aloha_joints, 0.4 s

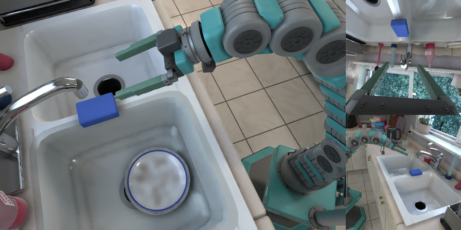R joints -46 3 13 7 -25 23 -10, 651 156 1114, 81 41 -42, -45 89 0, 80. Torso joints 210. Camera 458 371 1496, 17 -39 -90, -94 -35 -2
[-0.803, 0.049, 0.233, 0.128, -0.437, 0.408, -0.180, 1.00, 0.210]

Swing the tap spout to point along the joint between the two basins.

[-0.803, 0.046, 0.231, 0.128, -0.435, 0.414, -0.182, 1.00, 0.210]
